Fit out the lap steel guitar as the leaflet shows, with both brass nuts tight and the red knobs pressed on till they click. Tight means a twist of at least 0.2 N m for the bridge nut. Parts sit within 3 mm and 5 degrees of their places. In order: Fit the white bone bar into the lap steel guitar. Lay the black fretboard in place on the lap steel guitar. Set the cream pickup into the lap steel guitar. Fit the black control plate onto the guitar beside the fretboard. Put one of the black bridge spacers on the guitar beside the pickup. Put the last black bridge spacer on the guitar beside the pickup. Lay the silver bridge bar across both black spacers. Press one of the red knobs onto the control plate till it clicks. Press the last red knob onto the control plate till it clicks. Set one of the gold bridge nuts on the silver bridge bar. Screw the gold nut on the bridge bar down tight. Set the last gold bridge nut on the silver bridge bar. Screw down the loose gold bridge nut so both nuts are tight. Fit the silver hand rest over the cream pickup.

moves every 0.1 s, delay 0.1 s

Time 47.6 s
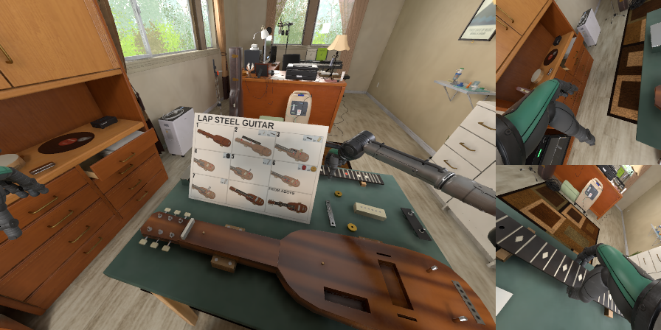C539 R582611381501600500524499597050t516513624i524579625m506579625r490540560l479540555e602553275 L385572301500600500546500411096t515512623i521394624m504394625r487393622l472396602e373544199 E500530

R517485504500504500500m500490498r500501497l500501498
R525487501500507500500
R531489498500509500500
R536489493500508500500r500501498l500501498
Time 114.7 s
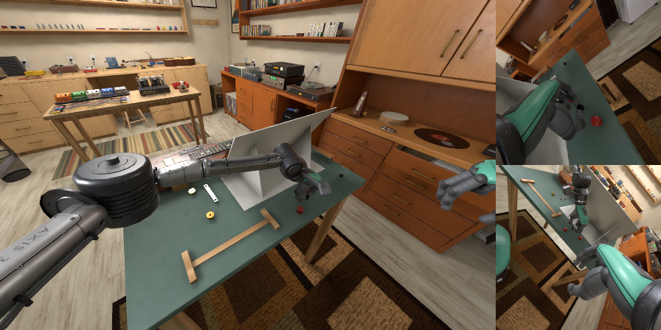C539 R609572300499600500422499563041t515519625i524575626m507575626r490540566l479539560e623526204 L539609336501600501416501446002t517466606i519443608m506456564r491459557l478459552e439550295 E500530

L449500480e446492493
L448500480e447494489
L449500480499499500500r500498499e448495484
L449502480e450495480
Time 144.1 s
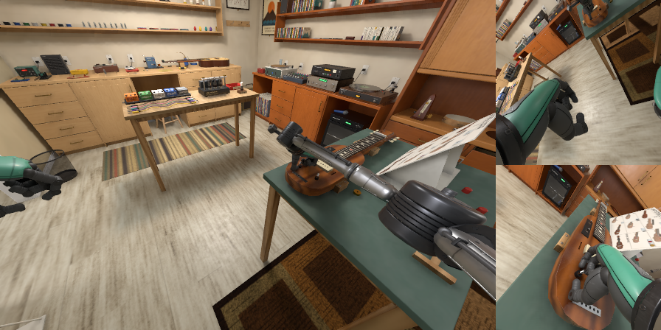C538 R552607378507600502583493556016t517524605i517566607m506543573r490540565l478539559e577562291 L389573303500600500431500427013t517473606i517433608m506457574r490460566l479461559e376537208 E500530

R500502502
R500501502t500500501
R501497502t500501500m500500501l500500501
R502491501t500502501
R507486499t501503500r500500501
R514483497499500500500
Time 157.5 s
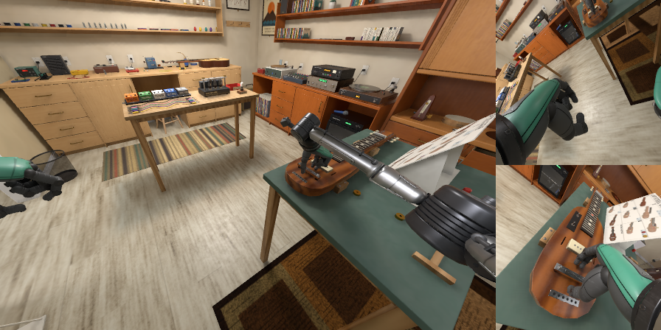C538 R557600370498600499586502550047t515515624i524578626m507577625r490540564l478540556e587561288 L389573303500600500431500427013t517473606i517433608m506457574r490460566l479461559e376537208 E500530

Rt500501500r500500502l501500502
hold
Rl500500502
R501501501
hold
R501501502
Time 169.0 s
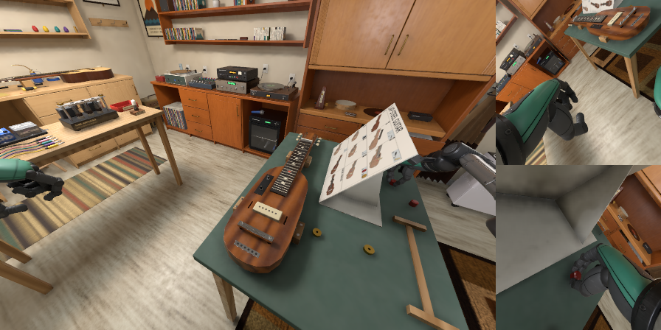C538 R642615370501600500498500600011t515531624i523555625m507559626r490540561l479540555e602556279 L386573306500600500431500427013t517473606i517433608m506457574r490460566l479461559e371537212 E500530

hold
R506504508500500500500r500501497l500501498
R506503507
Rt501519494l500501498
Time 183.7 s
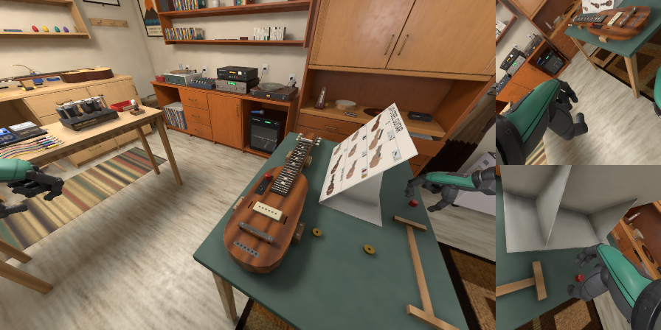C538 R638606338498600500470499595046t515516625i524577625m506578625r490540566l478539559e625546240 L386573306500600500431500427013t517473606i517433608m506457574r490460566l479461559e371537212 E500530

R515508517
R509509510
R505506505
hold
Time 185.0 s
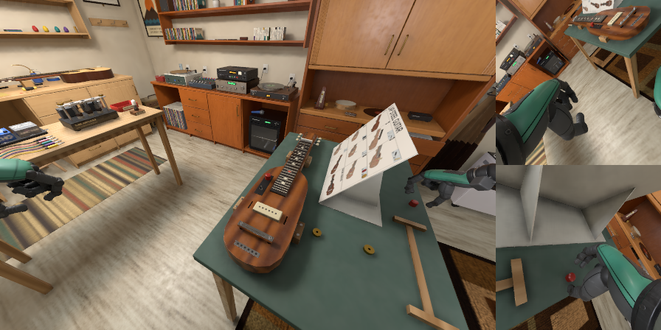C538 R642608342499600501471499596046t515516625i524577625m506578625r490540566l478539559e623551245 L386573306500600500431500427013t517473606i517433608m506457574r490460566l479461559e371537212 E500530

hold
R502502503
hold
Rt500503500i500497500m500497500
R502506505t500505500i500495500m500495500
R503511506t500505500m500495500
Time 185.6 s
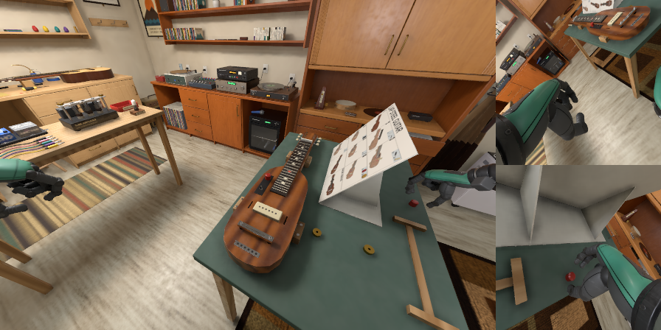C538 R642609342499600501471499596041t515518625i524575625m506575625r490540566l478539559e623551246 L386573306500600500431500427013t517473606i517433608m506457574r490460566l479461559e371537213 E500530

R503515506t500505500i500495500m501495500
R503516504500501499500t500505500i500495500m501495500
R503514503t500505500i500495500m500495500
R503509503t500505500i500495500m500494500
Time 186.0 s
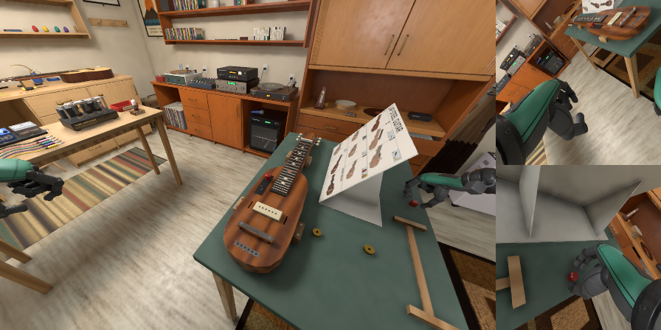C538 R642614343500600501472499596030t515524625i524569625m507569626r490540566l478539559e622553247 L386573306500600500431500427013t517473606i517433608m506457574r490460566l479461559e371537212 E500530

R502505503t500505500i500495500m500494500
R502503503t500505500i500495500m500494500
Rt500505500i500495500m500494500
Rt500505500i500495500m500494500
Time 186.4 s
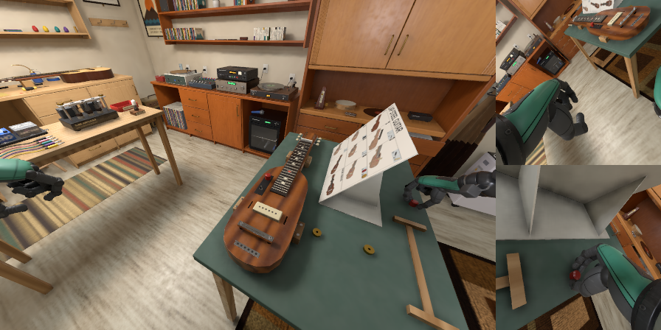C538 R643616343500600501472499596018t515529625i524563625m506562626r490540566l478539559e622554247 L386573306500600500431500427013t517473606i517433608m506457574r490460566l479461559e371537212 E500530

Rt500500499i500495500m500499499
Rt500500499i499495500m500500499
hold
Rt501511498i499498499m500494499r500500499
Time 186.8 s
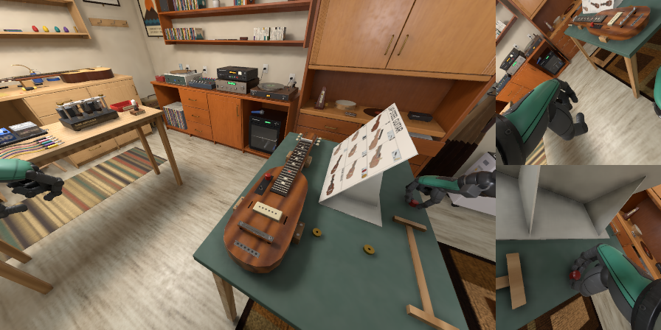C538 R643616343500600501472499596016t515528625i524558626m507561625r490540566l478539559e622554247 L386573306500600500431500427013t517473606i517433608m506457574r490460566l479461559e371537212 E500530

Rt501518496i499496498m499491497r500500497l501500497
Rt501513497i499497498m499494498
R502501503t501514496i499495498m499492497r500500497
R500496502t501515496i499494498m500491496r500500497l501501498
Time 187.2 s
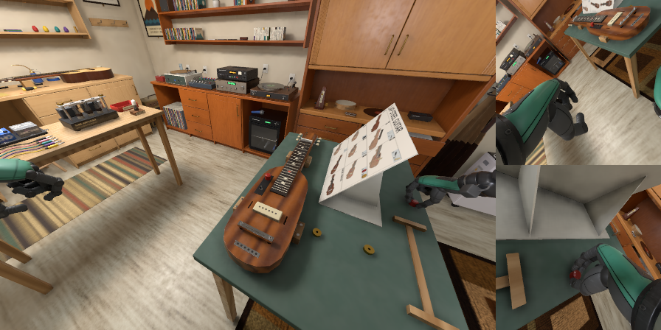C538 R643616343500600501472499596013t516531625i524559625m506560626r491540563l479539556e622554247 L386573306500600500431500427013t517473606i517433608m506457574r490460566l479461559e371537212 E500530

R497490499500499500500l501501498
R491488494499498500500r500500497l500500498
R484490489499497501500t500515495l500500498
R477494484500495501500r499500497l500500498
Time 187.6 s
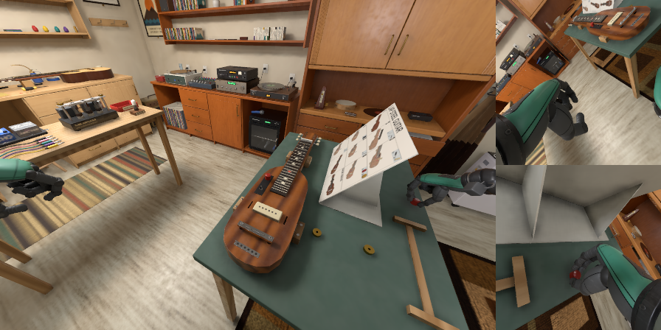C538 R639611340500600500470500595013t516531625i524558625m507560626r491540560l479540554e624549242 L386573306500600500431500427013t517473606i517433608m506457574r490460566l479461559e371537212 E500530

R471497480500494500500t500516495i499494498m499490496l500501498
R465498476500493500500r500501498
R461499474500493501500t500518494i499493497m499489495l500501499
R458499473499492501500t501520493i498492497m500488494r500501499l500501499
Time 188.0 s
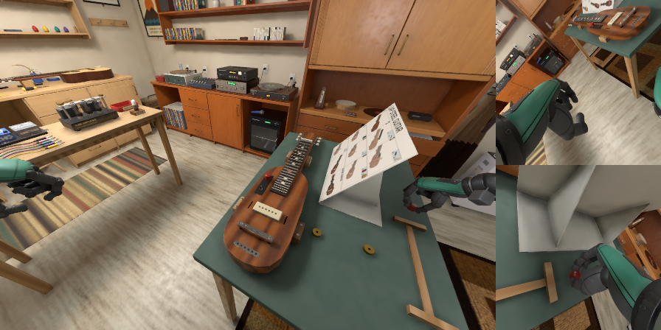C538 R624609328500600501460499592012t515532625i524558625m506560626r490541557l479541552e626537231 L386573306500600500431500427013t517473606i517433608m506457574r490460566l479461559e371537212 E500530

R456499472499491500500i498492497r499501499
R456499472499491500500
R455499473500491501500r500501499
R454499474500490501500
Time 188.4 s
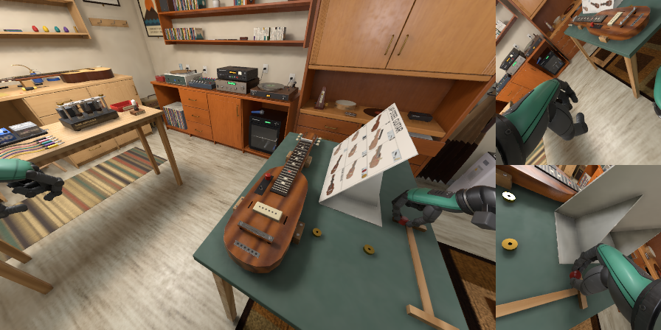C538 R605608315500600501449499586012t515532624i524558625m507560626r490542557l478542551e625524224 L386573306500600500431500427013t517473606i517433608m506457574r490460566l479461559e371537212 E500530

R454498475499490500500
R453497476499489500500
R452497479499488500500
R450497487500487501500
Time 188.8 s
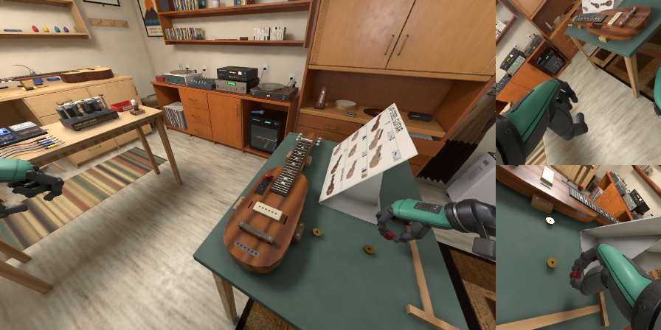C538 R588606305500600501438499578012t515532624i524558625m507560626r490542556l478542551e623517220 L386573306500600500431500427013t517473606i517433608m506457574r490460566l479461559e371537213 E500530

R448497498500485501500t501517494i499494498m499489495r499501499
R448496510499482500500t501515495i499495498
R450496520499480500500i499496499m499490496
R455495529500481500500t500515496
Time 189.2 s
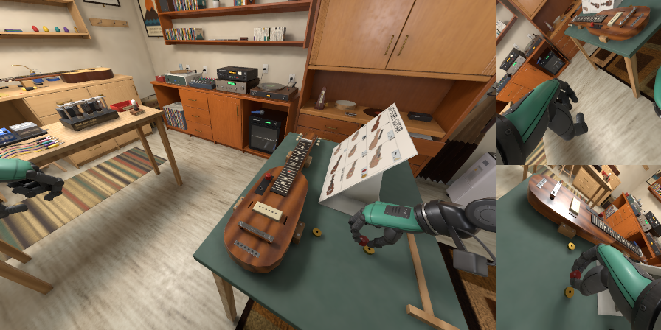C538 R567603304500600501421500562012t515531624i524558625m507560626r490543556l478542551e626529229 L386573306500600500431500427013t517473606i517433608m506457574r490460566l479461559e371537213 E500530

R458494533500481501500t500516495m499490495
R460494533500481501500t501518495i499494498m499488495
R460494533500482500500t501520494i499493498m499487494e479551543
R461495533500482500500t501521493i499492497e474535545
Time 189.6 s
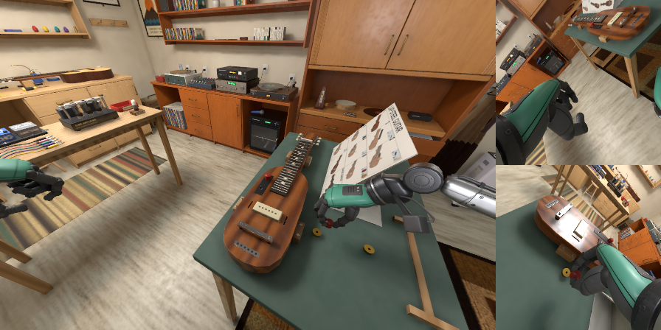C538 R549600317499600500407499538012t515532625i524558625m507560626r489543556l478542551e619561249 L386573306499600500431500427013t517473606i517433608m506457574r490460566l479461559e371537212 E500530

R461494532501482500500e470523545
R461494532501482500500e468515543
R461494532501482500500
R461494533500481500500
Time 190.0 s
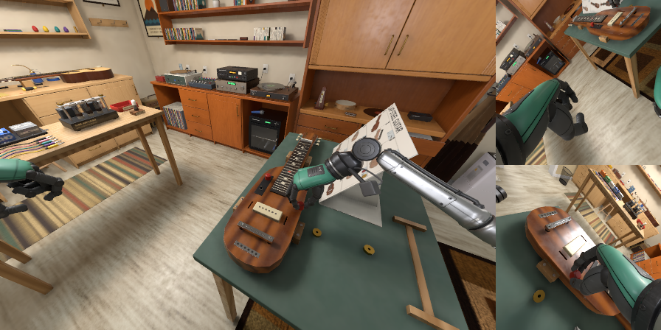C538 R532597330500600501401499511012t515532625i524557625m507560626r489543556l478542551e603570271 L386573306499600500432500427013t517473606i517433608m506457574r490460566l479461559e371537212 E500530

R461494533500482500500
R463495531501484501500
R467497528501486501500
R473500524501488500500
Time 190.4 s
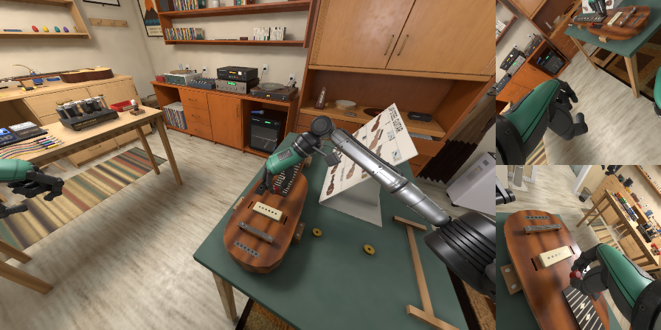C538 R514594343499600501402499482012t515532625i524557625m507560626r489543556l478542551e583568287 L386573306500600500432500427013t517473606i517433608m506457574r490460566l479461559e371537212 E500530

R478502520500490500500i498494498m498486493
R486506515500494500500
R493508510501497500500
R498507506
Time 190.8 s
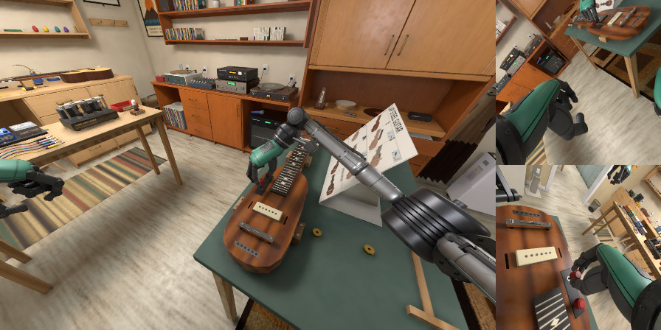C538 R508596348499600501404499472011t515532625i524558625m505559625r489543556l478542551e573565293 L386574306500600500431500427013t517473606i517433608m506457574r490460566l479461559e371537212 E500530

hold
hold
hold
hold
hold
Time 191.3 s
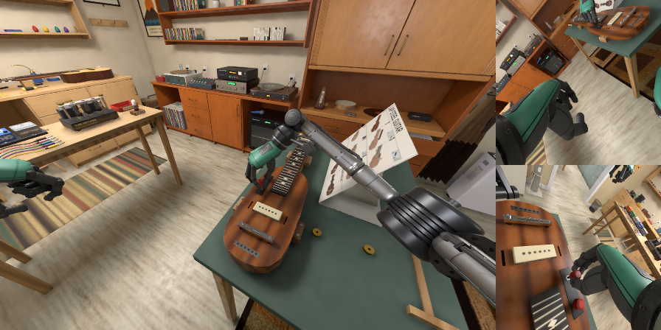C538 R507596349499600501404499472011t515532625i524558625m505559625r489543556l478542551e573565293 L386573306500600500431500427013t517473606i517433608m506457574r490460566l479461559e371537212 E500530

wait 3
R499501504
Rt500520493m500488494
hold
hold
R500502503
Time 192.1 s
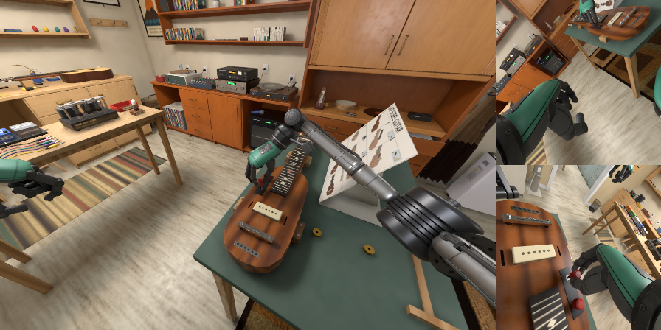C538 R507596349499600501404499472011t515532625i524558625m505559625r489543556l478542551e572565293 L386573306500600500431500427013t517473606i517433608m506457574r490460566l479461559e371537212 E500530

R501502502
R502503502499500501500
R502503502
R502504502500500501500
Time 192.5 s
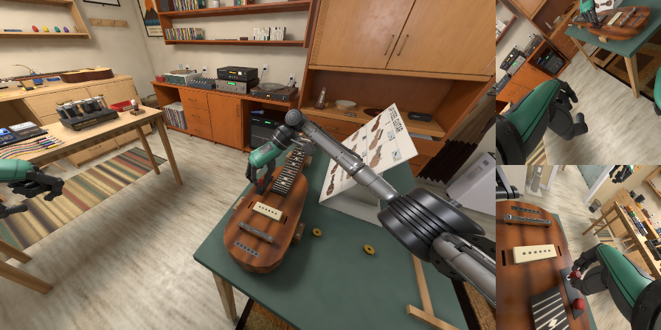C538 R508597348498600501404499472011t515532625i524558625m505559625r489543556l478542551e573566292 L386573306500600500431500427013t517473606i517433608m506457574r490460566l479461559e371537212 E500530

R501504503
R500505503
hold
R500504503
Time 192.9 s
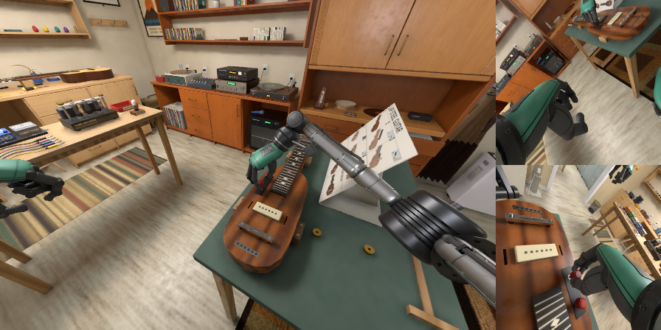C538 R508597348498600501404498472011t515532624i524558625m505559625r489543556l478542551e573566292 L386573306500600500431500427013t517473606i517433608m506457574r490460566l479461559e371537212 E500530

R500506504
R500507504
R500502503 L500502502
Rt500519494m501487494
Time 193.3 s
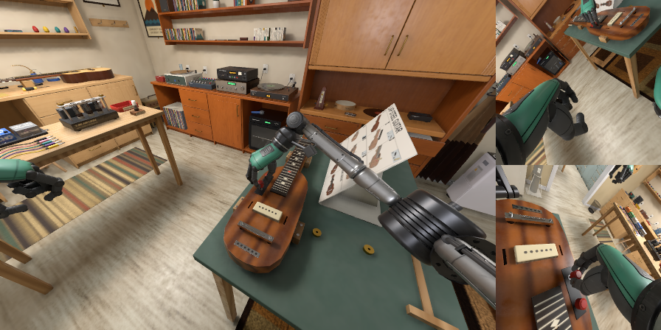C538 R508598348498600501404498472011t515532624i524558625m505560625r489543556l478542551e573566292 L386574306500600500431500427013t517473606i517433608m506457574r490460566l479461559e371537213 E500530

hold
hold
hold
hold
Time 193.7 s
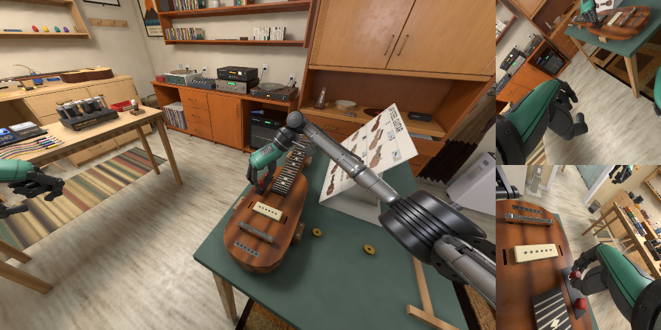C538 R508597348498600501404498472012t514531625i524557625m507560625r489543556l478542551e573566292 L386574306500600500431500427013t517473606i517433608m506457574r490460566l479461559e371537212 E500530

L500501502
R500502504
R500500504
R501500503500500501500
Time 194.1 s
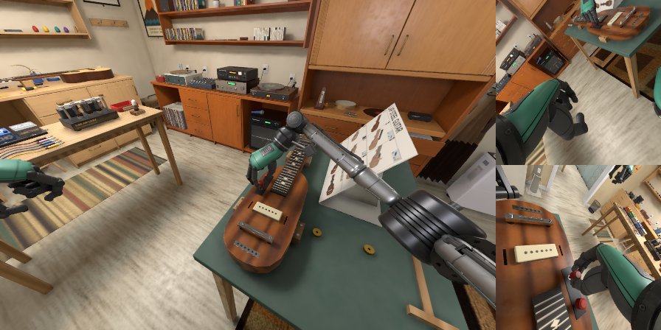C538 R508597348498600501404498472012t514531625i524557625m507560625r489543556l478542551e573566292 L386574306500600500432500427013t517473606i517433608m506457574r490460566l479461559e371537212 E500530

R502500502502500502500
R502502501
R501503502
R499504503
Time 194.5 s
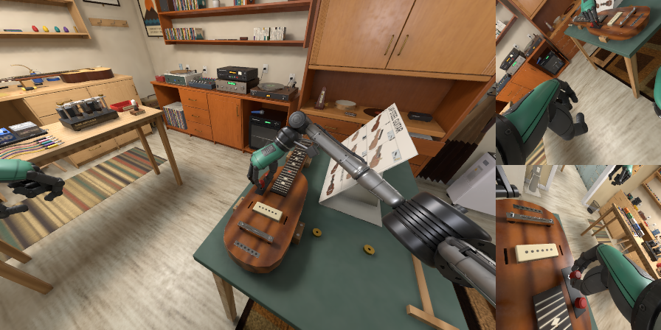C538 R509597348496600503404497472012t514531625i524557625m507560625r489543556l478542551e575567291 L386573306500600500431500427013t517473606i517433608m506457574r490460566l479461559e371537212 E500530

R499504503
R499505503
R500505503
R500505503
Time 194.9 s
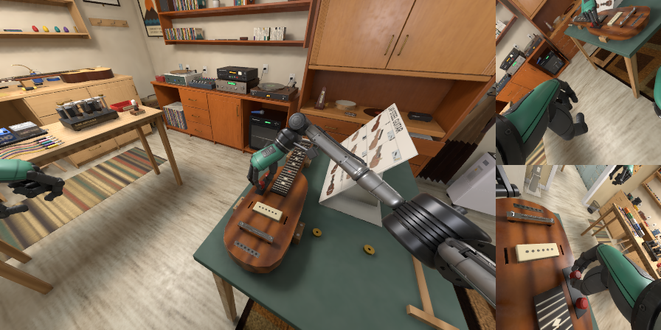C538 R509598348496600503404497472012t514531625i524557625m507560625r489543556l478542551e575568291 L386574306500600500431500427013t517473606i517433608m506457574r490460566l479461559e371537212 E500530

R500506503t501521493
R500506503
R500505503
R500504503
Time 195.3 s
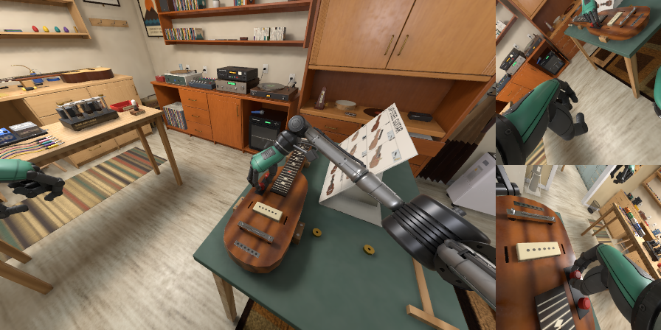C538 R509600348496600503404497472012t514531625i524557625m507560625r489543556l478542551e575568291 L386574306500600500431500427013t517473606i517433608m506457574r490460566l479461559e371537212 E500530

hold
R500503503
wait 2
Rt503526490i498492497m498484491r500500501
R500504504t505540480i497484493m498477486
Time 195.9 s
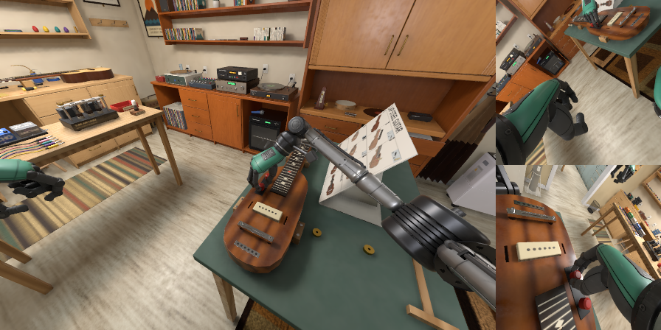C538 R509600348496600503404497472012t514532625i524557625m506560625r489543556l478542551e575568291 L386574306500600500431500427013t517473606i517433608m506457574r490460566l479461559e371537213 E500530

Rt507548472i496479490m498473483
Rt507547472
R499505503i496479490m499473483r500501499
R500507503i497478489
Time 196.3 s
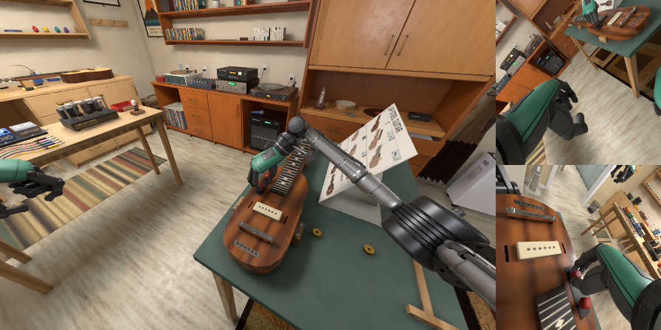C538 R509601348496600503404497472010t515533624i522557625m505559625r490543556l478542551e575569291 L386574306500600500431500427013t517473606i517433608m506457574r490460566l479461559e371537213 E500530

R500509503
R500511504
R500512504
R500513503
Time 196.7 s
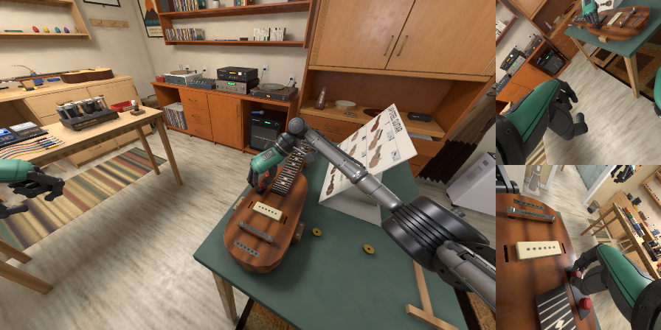C538 R508601348496600504404497472010t517533624i523556624m506559625r490543556l478542551e575569291 L386574306500600500431500427013t517473606i517433608m506457574r490460566l479461559e371538213 E500530

hold
Rt506548470i496478489m498475487
R501509504
R501505503
R500505503
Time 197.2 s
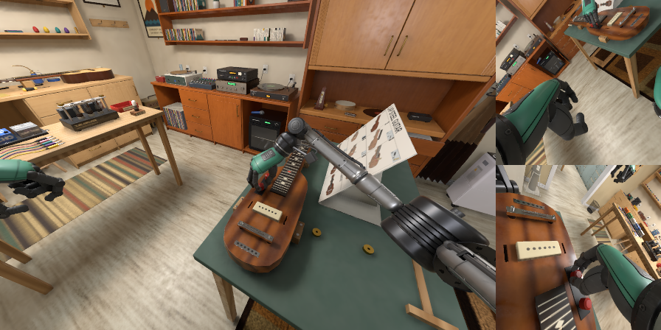C538 R509601348496600503404497472009t517534624i524556624m507560625r490543556l478542551e575569291 L386574306500600500431500427013t517473606i517433608m506457574r490460566l479461559e371538213 E500530

Rm498474485
hold
hold
R500507503
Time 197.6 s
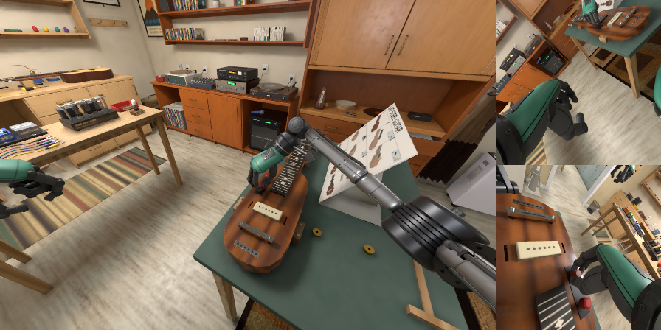C538 R509601348496600503404497472009t516534624i525557625m505560626r490543556l478542551e575569291 L386573306500600500431500427013t517473606i517433608m506457574r490460566l479461559e371537213 E500530

R500510503
R500512503
R500515503
R500517503
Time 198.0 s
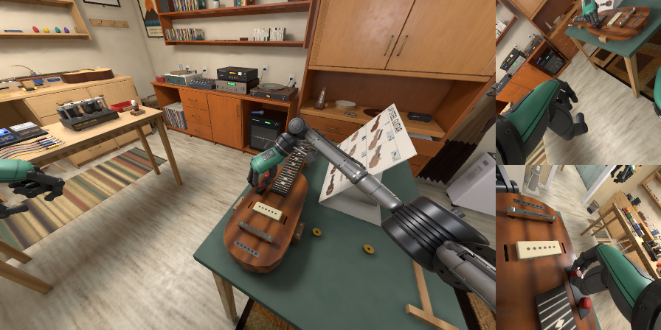C538 R508601349495600504404496472009t517534624i525557625m505560625r490543556l478542551e575569291 L386574306500600500432500427013t517473606i517433608m506457574r490460566l479461559e371538213 E500530

R500518503
R500519503
R500519503
R499519503
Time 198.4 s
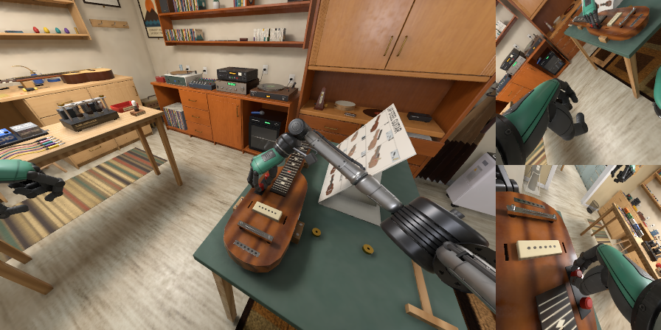C538 R508602349495600504404496472009t517534624i525556624m505560625r490543556l478542551e575569291 L386574306500600500431500427013t517473606i517433608m506457574r490460566l479461559e371538213 E500530

R499518503
R499512503
R499507503
R499506503
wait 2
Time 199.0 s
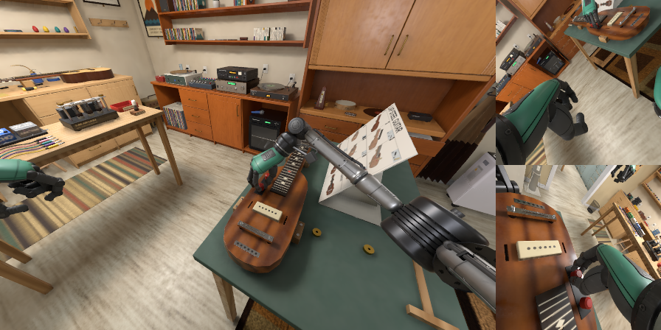C538 R509601348496600503404497472009t517534624i525557625m505560625r490543556l478542551e575569290 L386573306500600500431500427013t517473606i517433608m506457574r490460566l479461559e371537213 E500530

hold
R500502503
hold
R499503503500500500500
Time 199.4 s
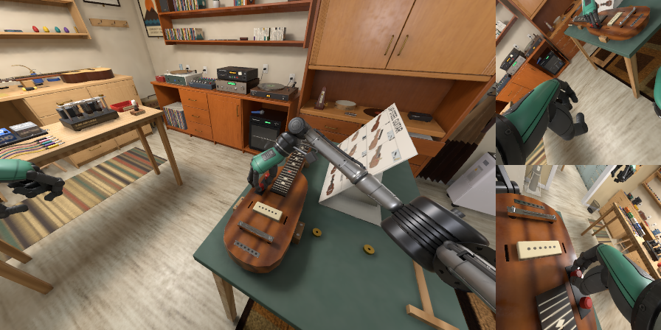C538 R509601348496600503404497472009t517535624i525557625m505560626r490543556l478542551e575569290 L386573306500600500431500427013t517473606i517433608m506457574r490460566l479461559e371537212 E500530

hold
R500502502
hold
R500502503
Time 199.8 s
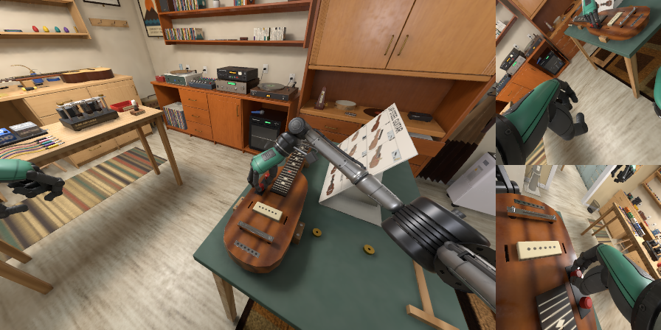C538 R509601348496600503404497472009t517535624i525557625m505560626r490543556l478542551e575569290 L386573306500600500431500427013t517473606i517433608m506457574r490460566l479461559e371537212 E500530

hold
Rt506545473i494478489m500475485
R500503503t502523491i497489496m500487494
R499506503t500499500i499500500m501500500
R499507504i499501500m500501500
Rt500499500i500502500m500502500
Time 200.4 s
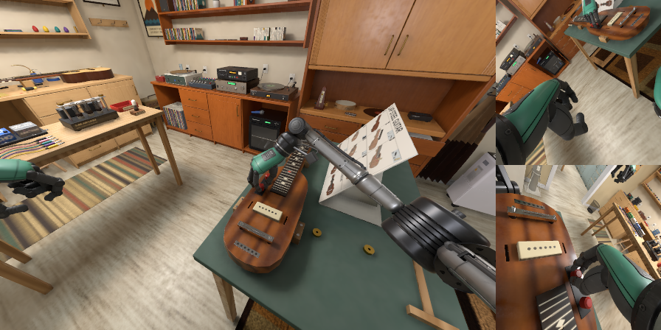C538 R509601348496600503404497472013t516532624i525558625m505561626r490543556l478542551e575569290 L386573306500600500432500427013t517473606i517433608m506457574r490460566l479461559e371538213 E500530

Rt500500499i500502500m500502500
Rt500498499i500503500m500503500
Rt499492500i500509500m500509500r500500503l500499503
Rt499489501i499513500m501511500r500498506
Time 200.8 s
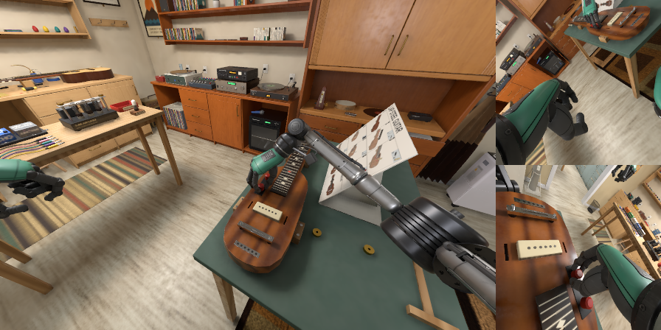C538 R509602348496600503404497472017t517530623i525561625m505564626r490543556l478542551e575569290 L386574306500600500431500427013t517473606i517433608m506457574r490460566l479461559e371537212 E500530

Rt499492501i499514500m502511499r500499504l501498506
Ri498511500m501502500r500498505
Rt499500500m500498500r500499504l500500503
Rt500501500i499503500r500498503l500500502
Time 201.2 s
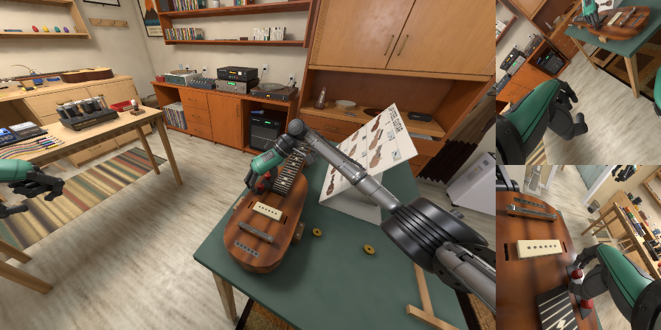C538 R509602348496600503404497472038t515521624i523576625m506574625r490541563l479539557e575569290 L386574306500600500431500427013t517473606i517433608m506457574r490460566l479461559e371537212 E500530

Ri500496501m500498500r500500502l500500502
R500501503t500501500i501494501r500500502
Ri501494500
R500501503
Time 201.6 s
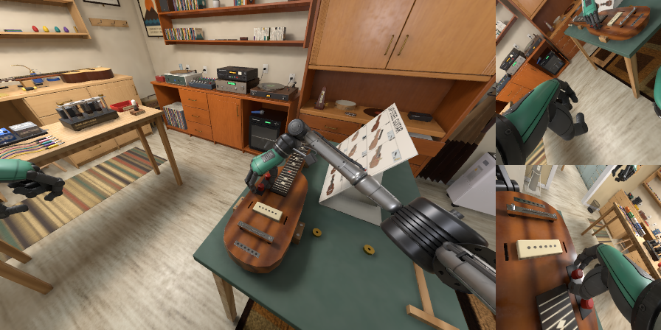C538 R509602348496600503404497472034t515522624i524573626m506571626r490540566l478539559e575569290 L386574306500600500431500427013t517473606i517433608m506457574r490460566l479461559e371537212 E500530

R500501503i500497499
R500500503i500496500
R500497502i500498500
R501492500i500500501
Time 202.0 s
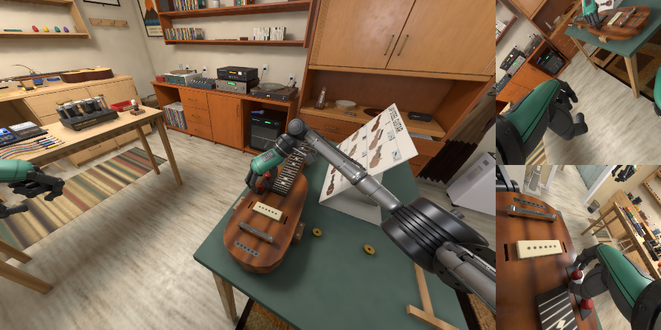C538 R509601348496600503404497472033t515522624i524570625m506571626r490540566l478539559e575569290 L386574306500600500431500427013t517473606i517433608m506457574r490460566l479461559e371537212 E500530

R502489494i500501500
R504489487
R507492479
R509494472499499500500
